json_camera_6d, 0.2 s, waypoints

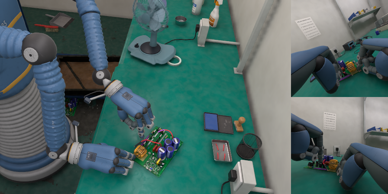R -64 266 1095, 70 28 66, 68 2 -73, 0, tips 37 70 129, 32 77 199, 11 70 120, -19 64 107. L -18 165 1130, 30 84 46, -76 -8 64, 0, tips 37 -70 129, 32 -77 198, 11 -70 120, -19 -65 106. Camera 1007, 5 -67 -74
{"right": {"position": [-0.064, 0.266, 1.095], "rotation": [0.223, -0.959, 0.178, 0.680, 0.023, -0.732], "gripper": 0.000, "thumb": [0.037, 0.070, 0.129], "index": [0.032, 0.077, 0.199], "middle": [0.011, 0.070, 0.120], "ring": [-0.019, 0.064, 0.107]}, "left": {"position": [-0.018, 0.165, 1.130], "rotation": [-0.572, 0.544, -0.614, -0.762, -0.075, 0.643], "gripper": 0.000, "thumb": [0.037, -0.070, 0.129], "index": [0.032, -0.077, 0.198], "middle": [0.011, -0.070, 0.120], "ring": [-0.019, -0.065, 0.106]}}

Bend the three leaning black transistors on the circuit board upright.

{"right": {"position": [-0.064, 0.268, 1.099], "rotation": [0.226, -0.958, 0.178, 0.685, 0.027, -0.728], "gripper": 0.000, "thumb": [0.038, 0.070, 0.129], "index": [0.032, 0.075, 0.197], "middle": [0.011, 0.070, 0.120], "ring": [-0.019, 0.064, 0.107]}, "left": {"position": [-0.016, 0.157, 1.121], "rotation": [-0.573, 0.543, -0.614, -0.764, -0.083, 0.640], "gripper": 0.000, "thumb": [0.037, -0.070, 0.129], "index": [0.032, -0.077, 0.199], "middle": [0.011, -0.070, 0.119], "ring": [-0.019, -0.065, 0.106]}}
